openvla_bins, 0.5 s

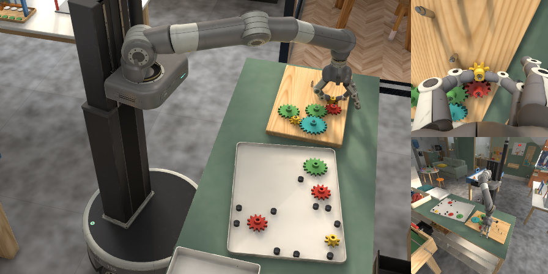R 517 -151 2115, 4 74 67, 99 4 -11, 18, tips 0 -22 157, 30 96 176, 0 19 160, -30 98 175. Base. Camera 1350, 0 -74 -67

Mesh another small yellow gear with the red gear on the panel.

129 127 128 128 128 128 45 128 123 129 128 129 127 128 135 130 128 129 127 128 128 128
